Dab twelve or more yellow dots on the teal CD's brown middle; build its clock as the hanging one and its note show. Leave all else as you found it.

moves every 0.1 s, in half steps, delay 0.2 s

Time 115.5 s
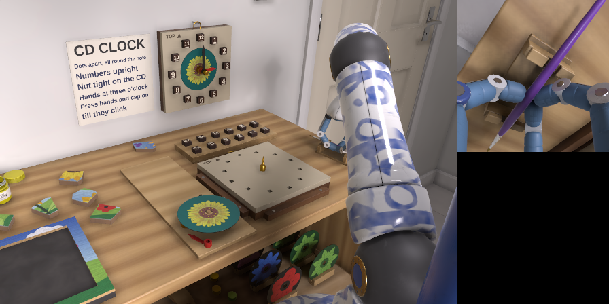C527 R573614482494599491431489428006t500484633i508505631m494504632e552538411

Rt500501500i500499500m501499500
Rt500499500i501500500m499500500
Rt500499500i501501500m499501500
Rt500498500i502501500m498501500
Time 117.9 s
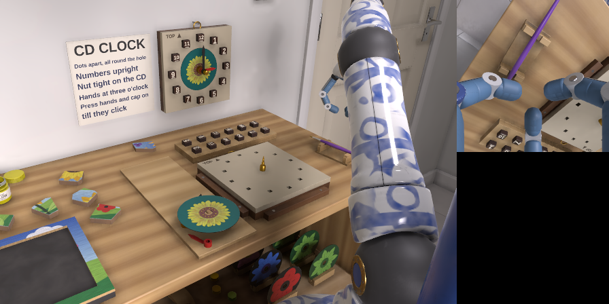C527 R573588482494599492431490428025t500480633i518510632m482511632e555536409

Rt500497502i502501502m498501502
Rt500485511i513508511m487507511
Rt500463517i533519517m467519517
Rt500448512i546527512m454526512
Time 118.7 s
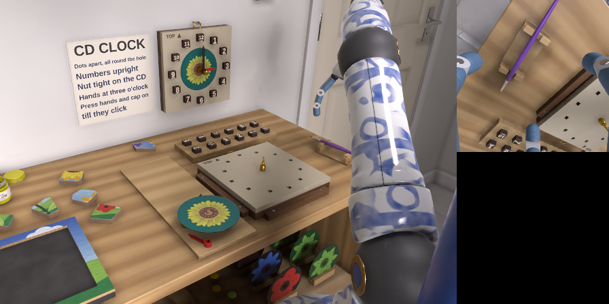C527 R573588482494599491431490428125t500429649i561535649m439535649e555536409

hold
R488500497t500510500i495497500m505498500
R466500494502500500500t500513500i490494500m510495500
R435498487502504500500t500512500i490494500m510494500
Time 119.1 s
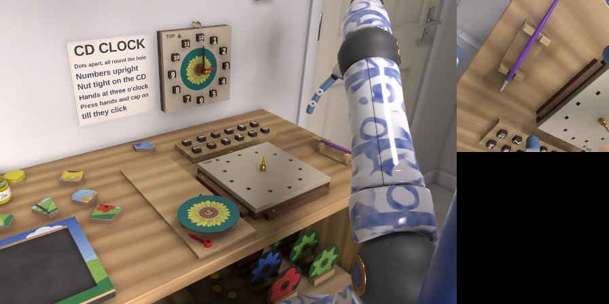C527 R573588482494599491431490428142t500418647i570541647m429541647e555536409

R407498479504510498500t500508499i491495499m509495499
R387500476504514496500t500505500i491495500m509495500
R377498475504516494500t500504500i490494500m509495500
R377498475504516494500t500505500i490494500m510494500e433472457
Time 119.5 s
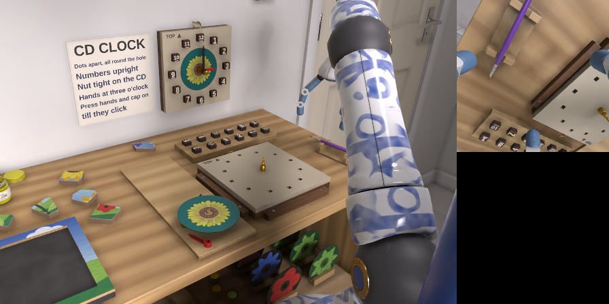C527 R561589480494600493429491430120t500432647i559534647m441534647e547530404

R377498475504516496500t500506500i490494500m509494500e435478457
R381500476504516496500t500507500i490494500m509494500
R391500478504514496500t500508500i490494500m510494500
R409500482502512498500t500508500i490494500m510494500
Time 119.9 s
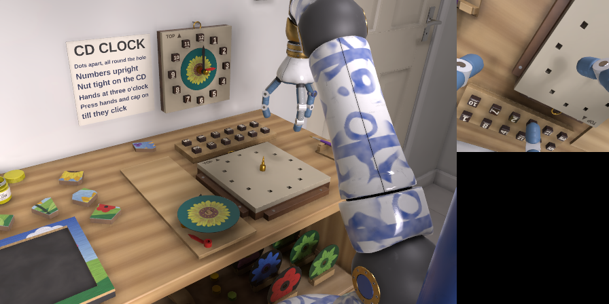C527 R535588475497600498421496439099t500439647i547527647m452528647e533523395

R429498485502506498500t500508500i490494500m510494500
R451500490t500508500i489494500m511494500
R476498496500500500500t500510500i489494500m511494500
Rt500512500i490494500m511494500
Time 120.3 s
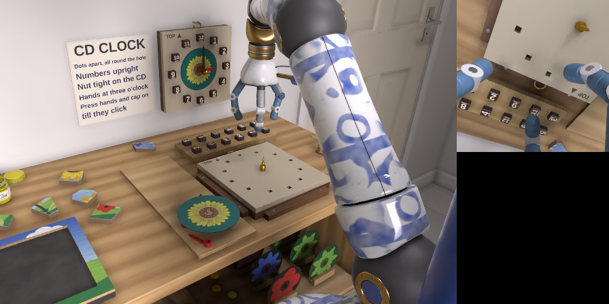C527 R516588471500600500416500446075t500448647i536521647m463521647e525522390

R502500500t500512500i495497500m505497500
Rt500512500i496498500m505497500
Rt500512500
Rt500503499i494497498m507496498
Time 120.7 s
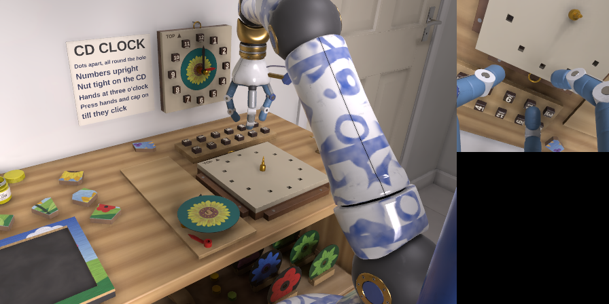C527 R513588470500600500416500446048t500462647i525514647m474515647e524522389

Rt500502500i499499500m501499500
Rt500503500 B502494501
B507483503
Rm499501500 B512469506
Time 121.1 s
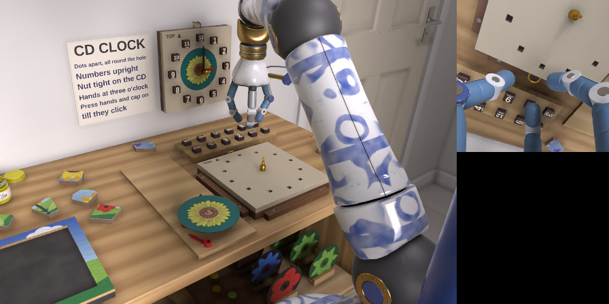C527 R513588470500600500416500446036t500470646i521512646m479512646e524522389

B517457508
B520448510
B522444511
B522444511
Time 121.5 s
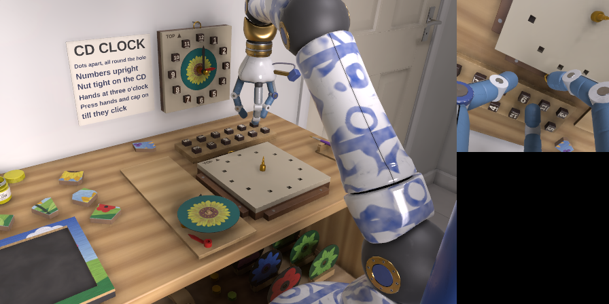C527 R518588479500600500417500445036t500474647i522513647m477513647e530522398

B521448510
B518455508
B513467506
B507481504
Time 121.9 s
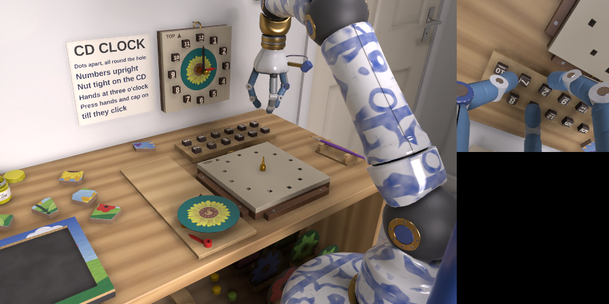C527 R528588498500600500418500442036t500474647i522513647m477513647e542522417

hold
hold
hold
hold
